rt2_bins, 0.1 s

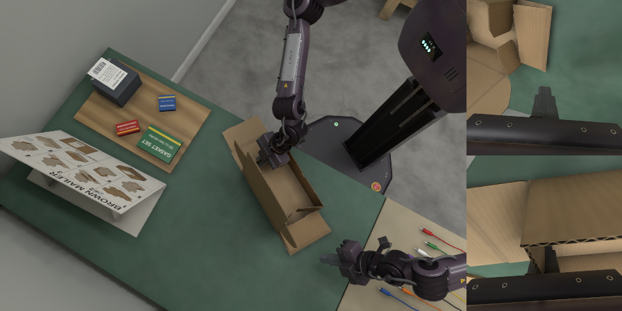R 516 -63 819, 47 1 -88, -1 100 0, 2. L 500 293 919, 46 -37 -80, -2 90 -43, 0. Base. Camera 776 180 1974, -16 -25 -95, -89 46 3

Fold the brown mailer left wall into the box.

0 128 128 128 128 128 128 255 129 111 125 145 122 129 255 128 128 128
